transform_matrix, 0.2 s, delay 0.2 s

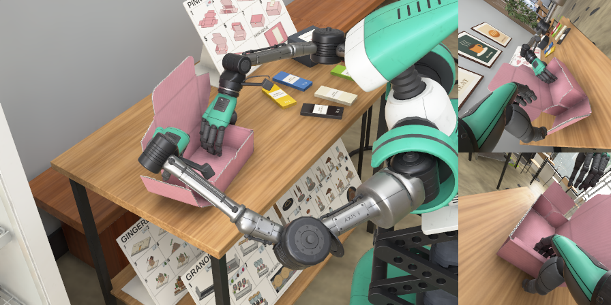R 607 -27 17, 5 0 -100, 25 97 1, 60, tips 15 9 124, 21 84 125, 4 85 125, -12 85 122, -27 87 109. L 651 238 159, 33 -28 -90, 11 96 -26, 61, tips 15 -9 124, 21 -84 125, 4 -85 125, -13 -85 122, -27 -89 109. Base. Camera 213 1254 1040, 22 -75 -62, -97 -24 -6
right matrix: -0.968 0.246 0.051 0.607 0.246 0.969 -0.005 -0.027 -0.051 0.008 -0.999 0.017; gripper: 0.060; thumb: 0.015 0.009 0.124; index: 0.021 0.084 0.125; middle: 0.004 0.085 0.125; ring: -0.012 0.085 0.122; little: -0.027 0.087 0.109
left matrix: -0.938 0.109 0.329 0.651 0.013 0.960 -0.279 0.238 -0.346 -0.257 -0.902 0.159; gripper: 0.061; thumb: 0.015 -0.009 0.124; index: 0.021 -0.084 0.125; middle: 0.004 -0.085 0.125; ring: -0.013 -0.085 0.122; little: -0.027 -0.089 0.109
base: 0.000 0.000 0.000

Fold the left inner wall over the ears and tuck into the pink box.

right matrix: -0.968 0.248 0.032 0.608 0.246 0.968 -0.058 -0.027 -0.045 -0.048 -0.998 -0.006; gripper: 0.069; index: 0.022 0.101 0.124; middle: 0.004 0.085 0.126
left matrix: -0.967 0.056 0.249 0.675 -0.047 0.920 -0.389 0.315 -0.250 -0.388 -0.887 0.128; gripper: 0.069; thumb: 0.015 -0.004 0.124; index: 0.021 -0.089 0.125; middle: 0.004 -0.089 0.125; ring: -0.013 -0.089 0.122; little: -0.028 -0.092 0.108
